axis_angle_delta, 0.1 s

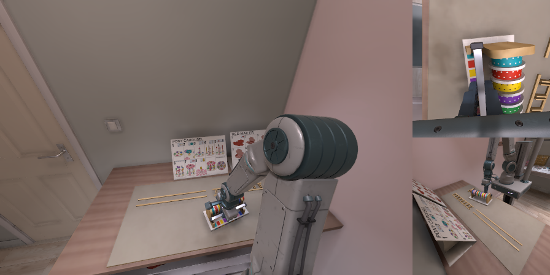R 381 -16 92, 20 4 -98, 96 22 20, 11. Base. Camera 14 134 740, 85 -16 -50, -18 -98 0

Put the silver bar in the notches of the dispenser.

position: -0.2 -0.1 1.0; rotation: -0.01 -0.13 -0.99 0.3; gripper: 0.8
